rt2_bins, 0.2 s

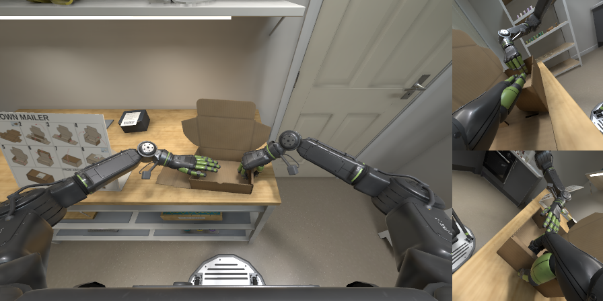R 437 -89 892, 0 11 -99, -7 99 11, 14, tips 16 24 126, 22 53 122, 6 53 122, -11 46 60, -22 42 51. L 439 121 868, -14 -37 -92, -11 93 -36, 28, tips 51 -105 74, 27 -144 97, 5 -153 102, -18 -145 97, -40 -122 86. Base. Head 0 48. Camera 102 0 1423, 67 0 -74, 0 -100 0

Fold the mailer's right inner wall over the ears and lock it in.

0 128 129 124 128 128 128 255 128 128 128 128 128 128 128 128 128 128 129 128 128 128 127 128 128 128 128 128 128 179 127 129 128 128 128 128 128 128 128 128 128 128 128 128 128 128 128 128 128 128
